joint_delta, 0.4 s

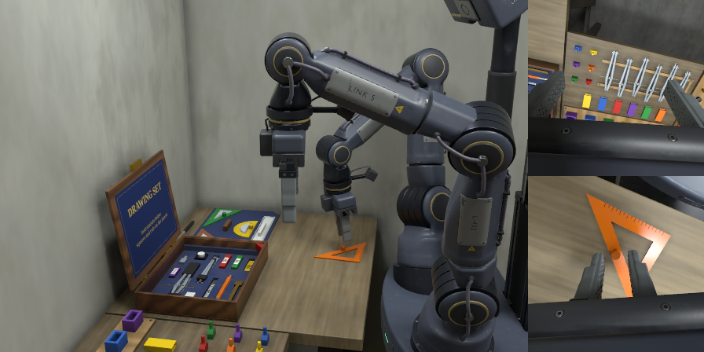R joints -30 0 -14 131 -21 65 12, 260 -197 51, -13 -4 -99, -29 96 0, 26. L joints -4 5 4 62 -22 114 -1, 375 321 345, 0 0 -100, 0 100 0, 110. Torso joints 333. Base. Camera 340 1212 695, 8 -94 -33, -100 -8 -3

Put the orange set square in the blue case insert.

R521544485525493425489500 B500500500
